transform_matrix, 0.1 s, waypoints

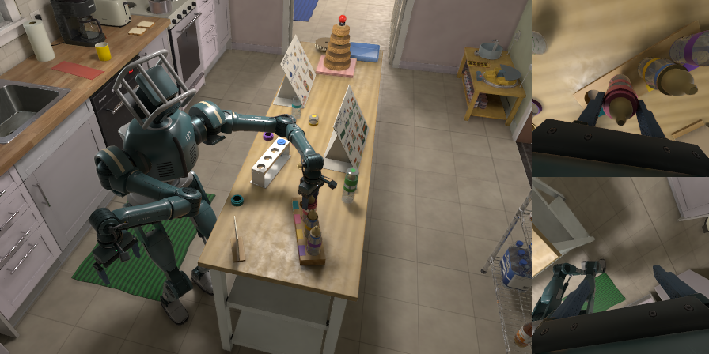R 348 -395 254, 0 -1 -100, 16 -99 1, 110. L 519 322 134, 1 0 -100, 6 -100 0, 55. Base. Camera 1182 -609 1297, -52 53 -67, 72 70 0
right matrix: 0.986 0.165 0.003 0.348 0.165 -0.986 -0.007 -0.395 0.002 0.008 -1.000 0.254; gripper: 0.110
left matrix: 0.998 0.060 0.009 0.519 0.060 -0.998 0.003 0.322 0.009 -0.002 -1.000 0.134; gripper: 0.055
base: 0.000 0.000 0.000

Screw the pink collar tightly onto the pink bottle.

right matrix: 0.989 0.150 0.001 0.350 0.150 -0.989 -0.006 -0.395 0.000 0.006 -1.000 0.254
left matrix: 0.951 -0.310 -0.002 0.519 -0.310 -0.951 -0.001 0.322 -0.002 0.001 -1.000 0.121; gripper: 0.044
